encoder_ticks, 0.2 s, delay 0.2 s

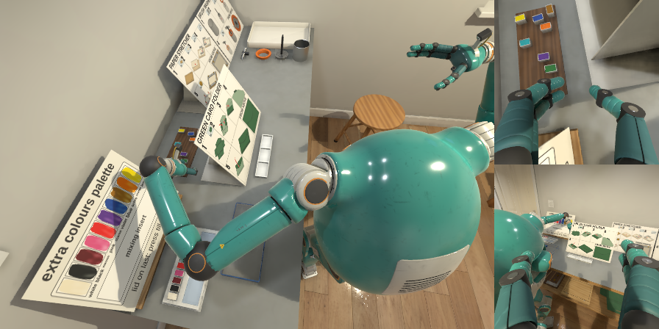R joints 36 56 39 129 139 -77 64, 292 -198 388, 3 99 -11, 99 -1 12, 126, tips 0 -75 146, 12 74 147, -12 74 147. L joints -26 63 57 102 98 -78 38, 311 598 93, 49 -21 -85, -55 -83 -11, 37, tips 0 28 146, 12 -26 146, -12 -26 147. Torso joints 431. Base. Camera -211 409 847, 54 -5 -84, -19 -98 -7
2462,2689,2493,3520,3633,1173,2774,126,0,-75,146,12,74,147,-12,74,147,1748,2770,2694,3206,3164,1164,2485,37,0,28,146,12,-26,146,-12,-26,147,431,0,0,2048

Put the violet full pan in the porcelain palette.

2462,2689,2494,3520,3634,1173,2774,126,0,-75,146,12,74,147,-12,74,147,1929,2906,2475,3040,3160,1224,2479,37,0,28,145,12,-26,146,-12,-26,147,431,0,0,2048
